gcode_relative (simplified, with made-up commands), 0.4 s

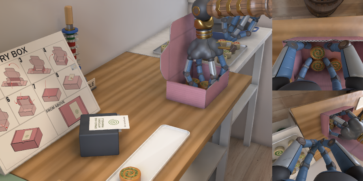R 583 -304 157, 29 46 -84, 78 39 49, 5, tips 0 -12 176, 7 0 175, -1 12 175, -8 0 175. L 601 -105 30, -11 1 -99, -67 74 8, 67, tips 0 44 179, 43 0 179, 1 -43 179, -43 1 178. Base. Camera 158 1192 647, 45 -78 -43, -87 -50 -1

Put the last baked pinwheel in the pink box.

T1 G91 G1 X0.0 Y0.0 Z0.0 A0.0 B0.0 C0.0 S9.8
T1 M100 (thumb) 0.0 -11.5 6.1
T1 M100 (index) 16.4 -1.0 10.6
T1 M100 (middle) 0.9 15.4 9.9
T1 M100 (ring) -16.0 -0.1 10.5
T2 G91 G1 X0.6 Y-0.1 Z10.4 A0.0 B0.0 C0.0 S69.6
T2 M100 (middle) -1.0 -0.9 0.0
